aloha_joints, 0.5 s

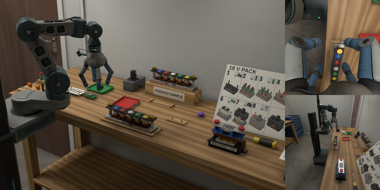R joints 65 -28 -30 132 0 78 3, 281 -263 199, 0 0 -100, 77 -63 0, 83, tips 0 -51 157, 51 0 157, 0 51 157, -51 0 157. Torso joints 589. Base. Camera -1007 -1400 875, 76 51 -40, 56 -83 0
[1.135, -0.491, -0.520, 2.303, -0.006, 1.358, 0.048, 0.52, 0.000, -0.051, 0.157, 0.051, 0.000, 0.157, 0.000, 0.051, 0.157, -0.051, 0.000, 0.157, 0.589, 0.000, 0.000, 0.000]

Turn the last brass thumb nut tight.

done
